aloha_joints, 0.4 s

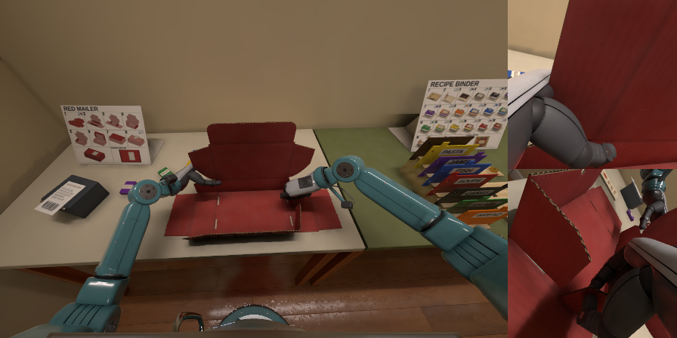R joints 44 39 -52 94 80 -58 -64, 478 -129 36, 24 8 -97, -5 100 7, 0, tips 17 37 106, 19 50 107, 6 46 61. L joints 15 14 -4 98 59 -51 26, 532 125 92, 11 -88 -47, -99 -13 1, 39, tips 15 -20 124, 21 -74 125, 4 -75 125. Torso joints 331. Base. Head 0 48. Camera 138 0 566, 67 0 -74, 0 -100 0
[0.259, 0.247, -0.075, 1.705, 1.037, -0.897, 0.452, 0.41, 0.015, -0.020, 0.124, 0.021, -0.074, 0.125, 0.004, -0.075, 0.125, 0.774, 0.683, -0.900, 1.648, 1.402, -1.019, -1.114, 0.00, 0.017, 0.037, 0.106, 0.019, 0.050, 0.107, 0.006, 0.046, 0.061, 0.331, 0.000, 0.000, 0.000, -0.001, 0.837]

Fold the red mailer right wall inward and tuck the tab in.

[0.260, 0.247, -0.075, 1.700, 1.039, -0.896, 0.447, 0.41, 0.015, -0.019, 0.124, 0.021, -0.074, 0.125, 0.004, -0.074, 0.125, 0.774, 0.679, -0.901, 1.632, 1.406, -1.021, -1.122, 0.00, 0.021, 0.056, 0.095, 0.024, 0.032, 0.090, 0.006, 0.045, 0.062, 0.331, 0.000, 0.000, 0.000, -0.003, 0.839]
